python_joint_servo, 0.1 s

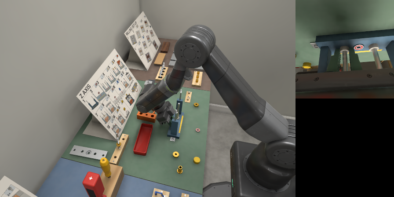R joints 13 59 83 -7 73 -8, 438 -179 33, -58 0 -82, -1 -100 0, 19. Torso joints 481. Base. Camera 382 483 811, 21 -71 -67, -96 -27 -2
arm.servo_j([0.218, 1.030, 1.448, -0.130, 1.267, -0.133])
arm.gripper.move(0.019)
torso.move(0.481)
base.move(0.000, 0.000, 0.000)

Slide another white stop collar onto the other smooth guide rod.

arm.servo_j([0.218, 1.031, 1.448, -0.130, 1.266, -0.133])
arm.gripper.move(0.034)
